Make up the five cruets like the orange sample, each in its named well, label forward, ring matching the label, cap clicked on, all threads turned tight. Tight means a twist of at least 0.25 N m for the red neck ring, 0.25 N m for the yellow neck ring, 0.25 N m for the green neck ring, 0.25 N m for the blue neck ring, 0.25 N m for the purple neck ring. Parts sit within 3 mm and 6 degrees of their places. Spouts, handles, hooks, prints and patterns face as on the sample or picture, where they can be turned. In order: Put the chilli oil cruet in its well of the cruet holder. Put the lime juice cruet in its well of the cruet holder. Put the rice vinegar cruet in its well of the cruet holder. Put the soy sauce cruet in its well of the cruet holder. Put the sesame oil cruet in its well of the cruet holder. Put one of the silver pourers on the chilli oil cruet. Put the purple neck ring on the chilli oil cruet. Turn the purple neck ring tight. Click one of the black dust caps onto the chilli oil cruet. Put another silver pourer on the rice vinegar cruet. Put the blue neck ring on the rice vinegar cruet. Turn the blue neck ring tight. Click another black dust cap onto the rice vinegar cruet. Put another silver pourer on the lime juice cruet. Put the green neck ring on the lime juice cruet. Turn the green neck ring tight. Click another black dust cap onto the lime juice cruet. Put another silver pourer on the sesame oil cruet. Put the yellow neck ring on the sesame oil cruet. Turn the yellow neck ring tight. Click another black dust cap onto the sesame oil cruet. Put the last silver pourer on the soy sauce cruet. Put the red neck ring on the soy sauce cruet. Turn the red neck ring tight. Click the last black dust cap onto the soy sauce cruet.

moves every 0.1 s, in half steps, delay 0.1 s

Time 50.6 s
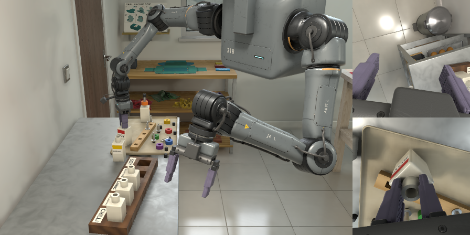C521 R434670662500600501460499592025e480545680 L505627452473594480411483541094e594618479

R502416492498522499500
R507408483500528500500
R512412474500532500500
R517424459500532500500
R520436448501532498500
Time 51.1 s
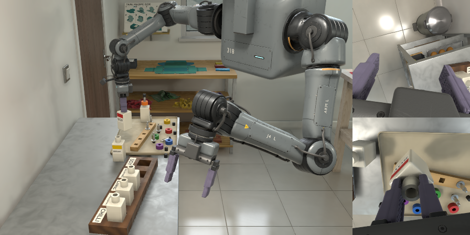C521 R436647658499600501484499599025e491542688 L505627453473594480411483541094e594618479

R526452435501532498500
R532468424498534499500
R536486419498536499500
R537498415500536500500
R539510416500536500500
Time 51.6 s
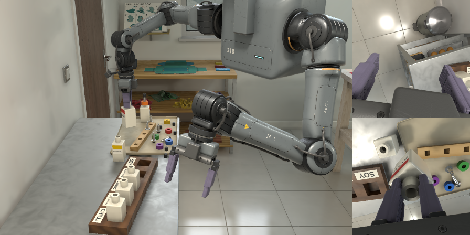C521 R444638638500600501516499599025e491541688 L505627453473594480411483541094e594618479

R539518416500536500500
R537522415498536499500
R535522413498536499500
R539528414501536498500
R540534412500536500500e430514434
